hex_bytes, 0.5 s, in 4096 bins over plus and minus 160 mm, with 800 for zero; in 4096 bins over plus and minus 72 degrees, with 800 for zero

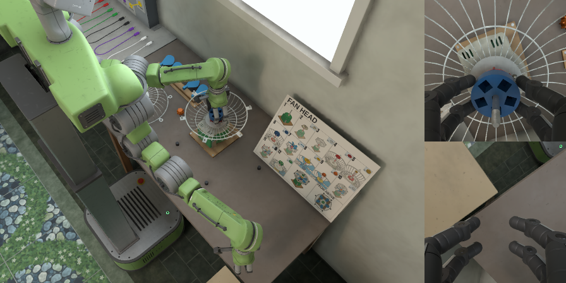R 95 1251 328, 0 100 1, -12 -1 99, 36, tips 19 -26 147, 18 26 146, -18 26 147, -18 -26 147. L 19 1192 888, 0 100 -1, -33 1 95, 50, tips 19 33 147, 18 -33 146, -18 -31 146, -18 32 146. Base. Camera 1350, 0 84 54, 100 0 0

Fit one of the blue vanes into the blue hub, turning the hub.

800800800800800800B718008008008008008008008008008008008008038007F980080080086A8008337FF8007CD7FF8007B38008008417FF800800800
